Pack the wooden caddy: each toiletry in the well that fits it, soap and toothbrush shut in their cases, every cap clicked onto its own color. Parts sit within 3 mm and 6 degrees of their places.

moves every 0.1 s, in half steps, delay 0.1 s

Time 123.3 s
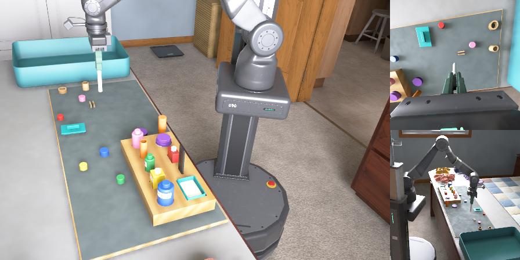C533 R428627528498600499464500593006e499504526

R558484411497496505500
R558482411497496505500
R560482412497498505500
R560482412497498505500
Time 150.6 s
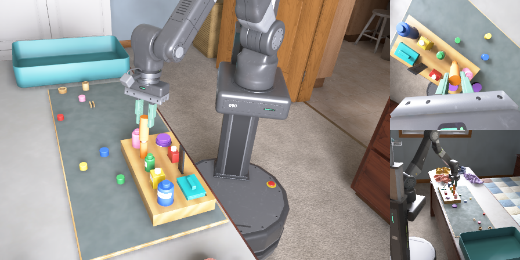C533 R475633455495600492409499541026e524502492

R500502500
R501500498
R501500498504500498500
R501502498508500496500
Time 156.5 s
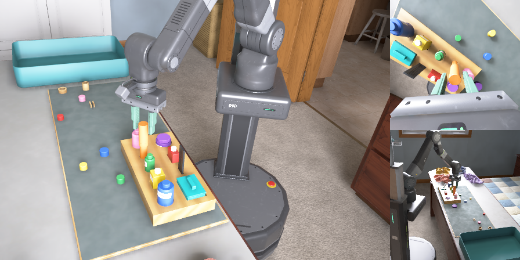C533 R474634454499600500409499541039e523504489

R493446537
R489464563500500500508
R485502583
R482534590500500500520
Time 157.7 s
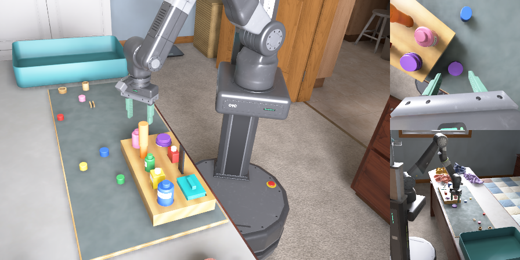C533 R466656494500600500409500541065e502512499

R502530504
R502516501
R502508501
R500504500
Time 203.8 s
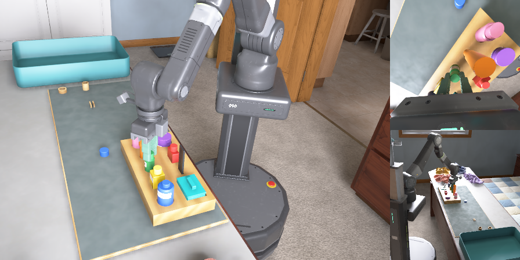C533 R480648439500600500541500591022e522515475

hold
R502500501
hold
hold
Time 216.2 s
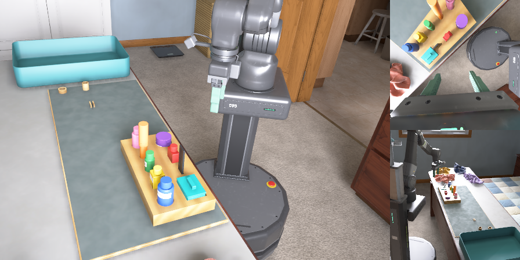C533 R523611452500600500525500597070e555486509

done
